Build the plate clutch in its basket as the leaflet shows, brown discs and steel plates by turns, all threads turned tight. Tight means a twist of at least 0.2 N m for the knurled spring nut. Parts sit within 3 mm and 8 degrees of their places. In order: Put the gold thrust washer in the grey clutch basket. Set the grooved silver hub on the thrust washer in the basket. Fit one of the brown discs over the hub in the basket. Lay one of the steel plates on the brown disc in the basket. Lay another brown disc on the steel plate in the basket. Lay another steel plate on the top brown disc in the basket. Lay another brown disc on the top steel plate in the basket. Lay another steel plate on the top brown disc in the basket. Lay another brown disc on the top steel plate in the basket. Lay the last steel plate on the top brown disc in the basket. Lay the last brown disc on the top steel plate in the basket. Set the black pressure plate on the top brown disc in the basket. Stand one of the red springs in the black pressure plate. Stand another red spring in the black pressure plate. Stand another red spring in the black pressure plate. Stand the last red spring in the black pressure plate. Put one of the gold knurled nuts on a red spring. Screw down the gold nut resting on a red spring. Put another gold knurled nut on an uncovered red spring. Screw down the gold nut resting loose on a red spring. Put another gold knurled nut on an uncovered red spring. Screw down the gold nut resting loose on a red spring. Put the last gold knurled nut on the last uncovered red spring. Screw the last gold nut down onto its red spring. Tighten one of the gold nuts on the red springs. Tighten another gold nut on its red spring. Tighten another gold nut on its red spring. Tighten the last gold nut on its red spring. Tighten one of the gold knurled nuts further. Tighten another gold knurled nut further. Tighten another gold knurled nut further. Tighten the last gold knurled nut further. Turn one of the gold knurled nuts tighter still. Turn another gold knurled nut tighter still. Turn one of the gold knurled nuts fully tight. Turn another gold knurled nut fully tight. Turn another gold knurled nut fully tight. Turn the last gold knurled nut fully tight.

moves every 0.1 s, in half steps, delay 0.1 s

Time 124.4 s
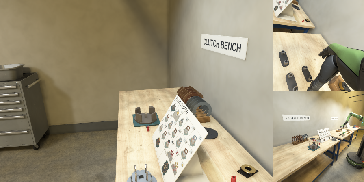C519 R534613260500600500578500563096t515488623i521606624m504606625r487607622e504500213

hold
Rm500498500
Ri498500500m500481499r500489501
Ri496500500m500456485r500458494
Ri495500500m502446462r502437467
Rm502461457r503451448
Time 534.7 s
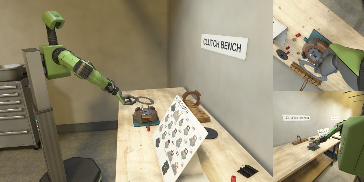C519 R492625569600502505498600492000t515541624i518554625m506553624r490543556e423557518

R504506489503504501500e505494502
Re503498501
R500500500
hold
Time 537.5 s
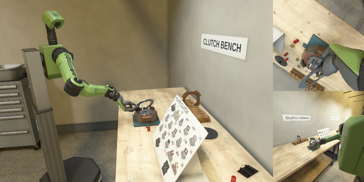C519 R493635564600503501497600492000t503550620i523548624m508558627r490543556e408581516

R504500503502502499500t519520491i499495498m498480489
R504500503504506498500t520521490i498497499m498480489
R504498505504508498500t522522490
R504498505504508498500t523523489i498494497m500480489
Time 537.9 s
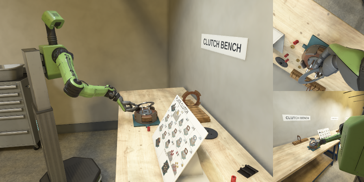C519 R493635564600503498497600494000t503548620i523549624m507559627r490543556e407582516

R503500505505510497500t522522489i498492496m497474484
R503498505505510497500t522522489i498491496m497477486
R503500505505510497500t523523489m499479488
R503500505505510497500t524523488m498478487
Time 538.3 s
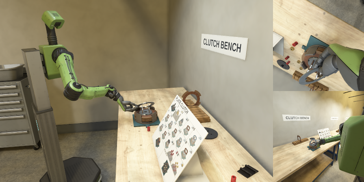C519 R493635564600503491497600497000t505548621i524549624m507559627r490543556e405588518

R502500508506510499500
R499500507506510499500
R496500506506508499500m498475485
R498500505506508499500
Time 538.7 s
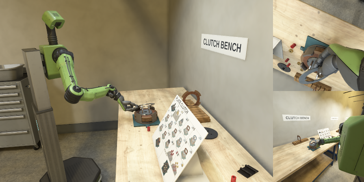C519 R493636565599504484496600501000t507547621i525550625m507559627r490543556e404594521

R500502504508506498500i496490495m498476485
R499504503510504497500i496489495m498478486
R498504501510502497500
R500504500510502497500m498477486
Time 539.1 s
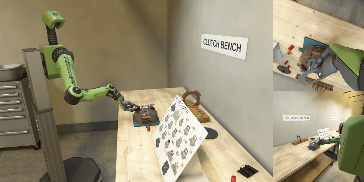C519 R493637566598505480497600508000t507547621i524550625m507559627r490543556e403596522

R500506500510502497500i496488494m498475484
R500506500510500497500
R499504498510500497500
R501504497510500497500m498477486
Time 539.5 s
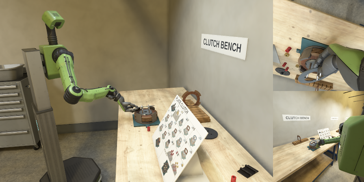C519 R493639565598505480498599515000t507547622i525550625m507559627r490543556e403595521

R501504497510498497500
R499504498511498499500i495487494m498476485
R499502498511498499500m498475484
R499502498
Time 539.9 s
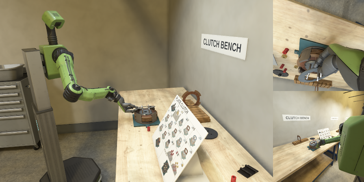C519 R493640565598506481499597522000t507546622i523551625m507559627r490543556e403591519

R500502500504498500500
R499500503502500499500
Rm498477485
R501498502m498476484
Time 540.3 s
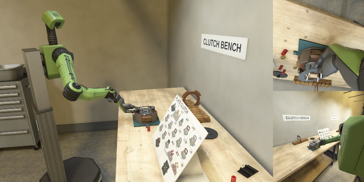C519 R492640565598506481498597525000t507546622i522551625m506558627r490543556e404588518

hold
R500498500500502500500t522525487m497475484
R500498500500504500500
R500498500502506499500
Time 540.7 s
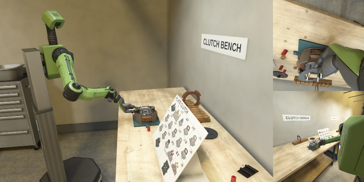C519 R492640565598507480499597525000t507545622i522551625m507558626r490543556e404589518

R500498500502506499500
R500500500500506500500
R501504502
R501508502498502501500m497478486
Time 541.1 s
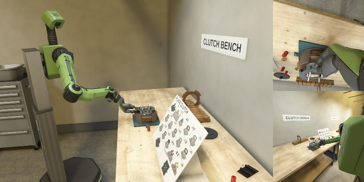C519 R492641564597507476499597526000t508544622i522551625m507557626r490543556e403591519

R503508501496502500500
Rt520530485
hold
Rm498485491
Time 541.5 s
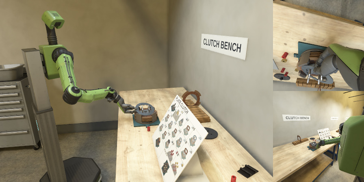C519 R492642565597507475499597524000t521540625i522552625m506550622r490543556e402595521

R504500498t505531484i498484493m499489494
R502498499499500498500t498526487i498485493m499495497
R503500501497502499500t492520491i496485494m500502502
R504502503496504500500t489518493i494486494m501507505
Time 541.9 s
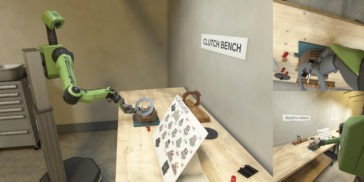C519 R492642564597507475499597523000t532545623i524554626m505542618r490543556e402595521

R504502505498504501500t489516494i497487495m501506504
R503502505504504498500t489515494m501501501
R503502501510504497500t489515494i498485494m500500499
R504502498513502496500t488515493i499486494
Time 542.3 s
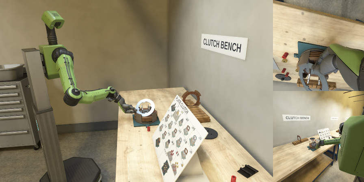C519 R492642565596508472499597524000t528543624i522554626m506547622r490543556e401599524

R503500496513500496500t487515494i499488495m500501500
R504500498513498496500t486516493i499489495
R505500497
R506500495499500498500i498492496
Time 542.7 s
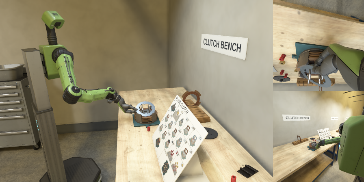C519 R492642565596508473501594533000t520539625i524551625m506550623r490543556e402594521

R508500494493502499500i498494497
R510500493487502502500i498495498
R512500492485502501500
R514500491485504501500
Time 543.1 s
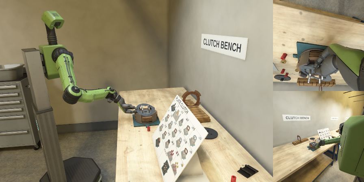C519 R492642565596507473500596528000t515538625i524551625m506552624r490543556e402595521

R515500490484504503500
R515502489484502503500
R515500489484502503500
R515502489485502505500
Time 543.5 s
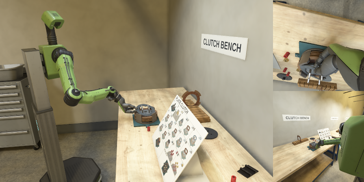C519 R492642565596507472498598519000t515538625i523551625m505551624r490543556e401600525

R514502487485502505500
R514502487483502506500m500499499
R514502487483502506500
R512502488486500507500
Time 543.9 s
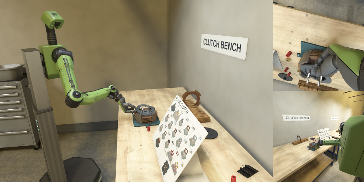C519 R492642566595509470493599509000t515538625i523551625m505550624r490543556e401604528

R512502488486500507500
R510504489486500507500
R509504491486500509500
R507504492486500509500m501501500
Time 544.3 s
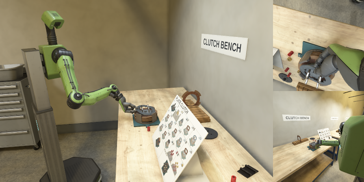C519 R493642566595512470488599501000t515538625i523551625m505549624r490543556e402608532

R507504492488498508500
R505504493491498504500
R506504490495500503500
R506504490
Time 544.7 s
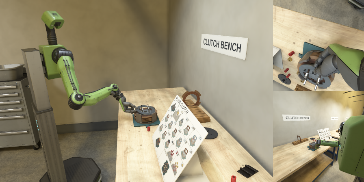C519 R492642567594515471483598495000t516538625i524552625m506550624r490543556e402610535

hold
hold
R506502490496498500500
R506502490492494502500
R506502488490494503500t496520492
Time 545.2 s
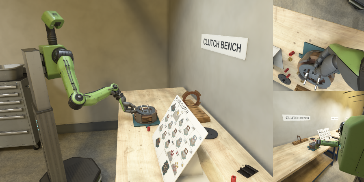C519 R492642567595515471482598493000t516539625i524552625m506550624r490543556e402610536

R504500489492494502500
R504500489490492503500
R504498489490492503500
R503498488490494503500
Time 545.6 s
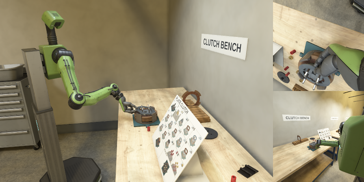C519 R492642567596515475481597487000t516539625i524552625m506551624r490543556e402610535

R501498488492494502500
R502500490492494502500
R503500492492494502500
hold
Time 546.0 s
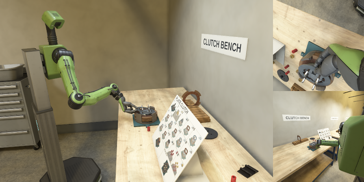C519 R492642566596516478480596481000t515539625i524552625m506552625r490543556e402609534

R501500493t497520492
hold
R502500495
R500500500500500500500
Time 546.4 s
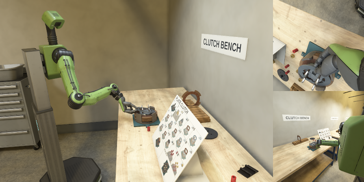C519 R492642566596516479480596480000t514540625i524553625m506553625r490543556e402608533

hold
Rt498519492i498492497m499496498
hold
Rt499517493i499493497m499497498
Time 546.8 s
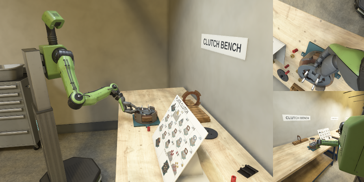C519 R492641566596516479479596480000t514540624i524553626m506553625r490543556e402609534

R503502496t499507498i500497499m500499500
R505502496t500499500i500501500m501501500
R505502496t500498500i499502500m501502500
R505502496t499498499i500503499m500505500
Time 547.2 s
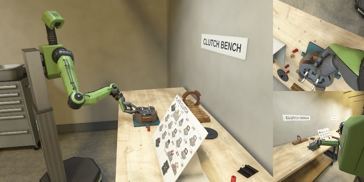C519 R492642566596516479480596480000t515538625i524554626m506552625r490543556e402608534

R496502495t499497500i500504500m500507501
R485500496t500495500i500505500m500510502r500499504
R477500498500500500500m500511502r500498506
R475498499t501498500m500511502r500498507
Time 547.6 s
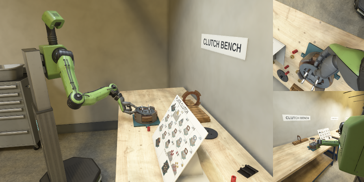C519 R490642566596516479479596480009t514534625i524559625m506556624r490542558e401608533

R475498499500500500500r500499505
R478498500500498500500m500501500r500500504
R485498501m500496500r500500502
R494498501500500500500
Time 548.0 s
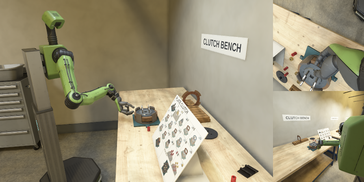C519 R485641566597517480479596480015t515533625i524561625m506565626r490541565e399606530

Rr500500501
hold
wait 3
R500502500
hold
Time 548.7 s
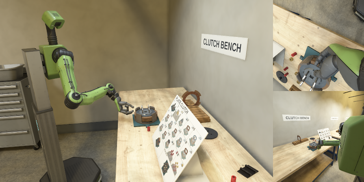C519 R485641566596517480479596480013t515533625i524561625m506561626r490541566e399606529

hold
hold
R497496499512504492500
R496492500524506484500
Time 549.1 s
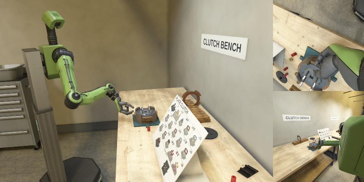C519 R485641566596517480479596481013t515533625i524561625m506561626r490541566e399606529

R493488503537508480500
R491486509548508479500
R494486516554506483500
R499488525557504488500
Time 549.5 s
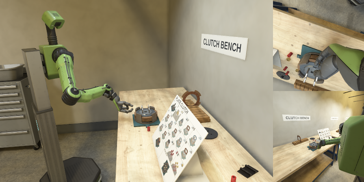C519 R484638566597509478493599510013t515533625i524561625m506561626r490541566e400596521

R506488531557502495500
R514488533558500501500
R523486533556500506500
R532486535553498513500
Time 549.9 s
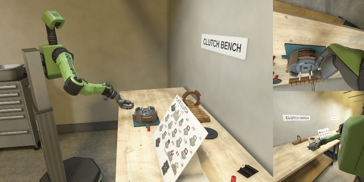C519 R486636573597515481496587550013t515533625i524561625m506561626r490541566e408579515

R548482535551498518500
R559478531549498523500
R572468525544500528500
R582458518541502529500
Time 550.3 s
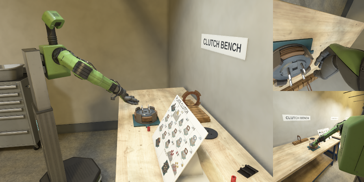C519 R496633580594533490486563577013t515533625i524561625m506561626r490541566e423558518

R589446506537504531500
R590436493533506533500
R584428480527508534500
R574422469524510533500
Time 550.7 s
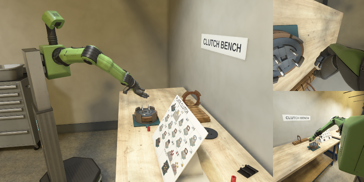C519 R515622581584554498478537590013t515533625i524561625m506561626r490541566e434539528

R562416459522512532500
R551414449520514533500
R538414440518516533500
R525414432516518532500
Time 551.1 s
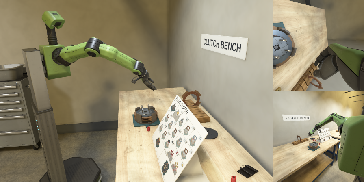C519 R527605571569573501480517596013t515533625i524561625m506561626r490541566e439530535

R511418426514518533500
R497420424514518533500
R485428427513518532500
R479434433511516528500
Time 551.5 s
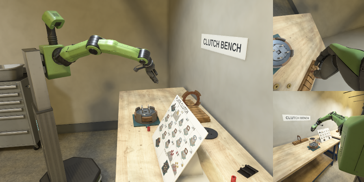C519 R528588556550587502490503599013t515533625i524561625m506561626r490541566e440527538

R478450449508512521500
R481466465505508515500
R490484483
hold
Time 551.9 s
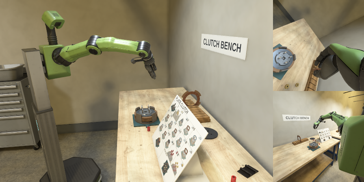C519 R523578546538592504498496600013t515533625i524561625m506561626r490541566e440527538

hold
hold
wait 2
B503500496
B513500485
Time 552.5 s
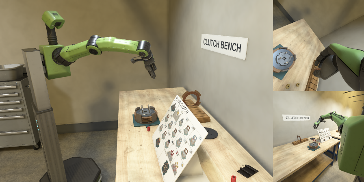C519 R523578546538593504498497600013t515533625i524561625m506561626r490541566e440527538

B526499468
R504502500501502502500 B539498452
R506504499 B550497441
B557497434
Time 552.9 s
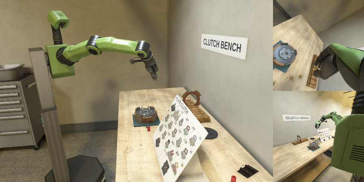C519 R525578533538593500510496599013t515533625i524561625m506561626r490541566e442527535

R502502499 B560496429
R499500498 B559496429
B555497434
B547497445
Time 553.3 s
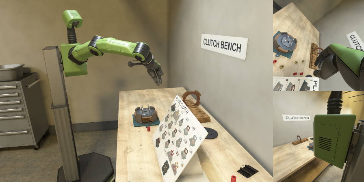C519 R527578507537593492530496595013t515533625i524561625m506561626r490541566e446527527

B536498457
R499498501 B523499473
R497496503 B510500492
R498496506 B502500507
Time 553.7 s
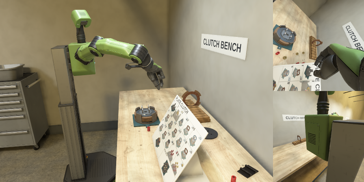C519 R526579494535593488540496592013t515533625i524561625m506561626r490541566e447527521

B499500521
B500500535
R504500504499498501500 B501500548
R506502506 B501500559
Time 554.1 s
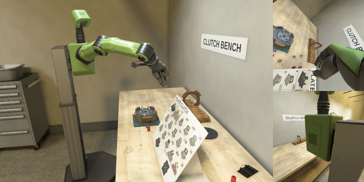C519 R535578505537593491533496594013t515533625i524561625m506561626r490541566e453527525

B501500568
R501498504 B502500574
B502500577
B502500577
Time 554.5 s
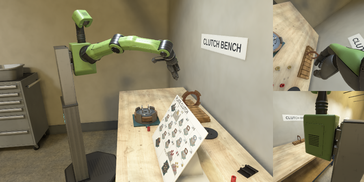C519 R558578539537593498513497599013t515533625i524561625m506561626r490541566e473527541

B502500574
B502500568
B501500559
R497498497 B501500548
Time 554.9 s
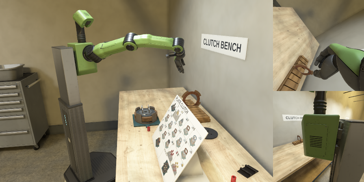C519 R575579579537593506492497600013t515533625i524561625m506561626r490541566e491526563

B501500535
R499500496 B501500521
R499500496
R498500494
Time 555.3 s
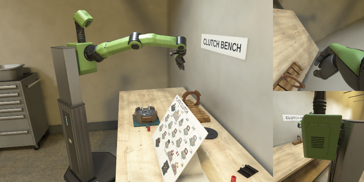C519 R579578596536593509483497599013t515533625i524561625m506561626r490541566e498527576

hold
hold
hold
hold
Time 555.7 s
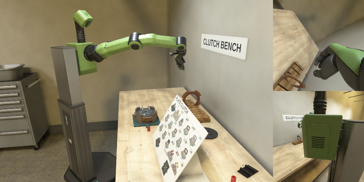C519 R578578595536593509483497599013t515533625i524561625m506561626r490541566e498527575

R500502500
R500508500e500508500
R498520501e500522500
R500534500e500536500
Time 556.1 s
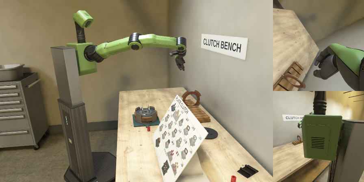C519 R578580595536593509483497599013t515533625i524561625m506561626r490541566e498527575

R500546500e500544500
R500556500e499548498
R500554500e499546498
R500546500e500544500
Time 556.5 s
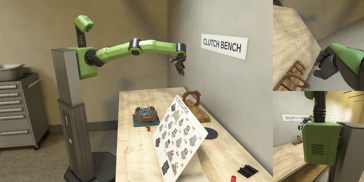C519 R578590595536593509483497599013t515533625i524561625m506561626r490541566e498536575

R500542500e500542500
R501538502e500542500
R501542502e500544500
R500544500e500546500
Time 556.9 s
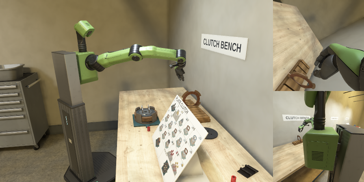C519 R578599595536593509483497599013t515533625i524561625m506561626r490541566e498545575

R500546500e500546500
R500544500e500544500
R500542500e500542500
R500540500e500542500
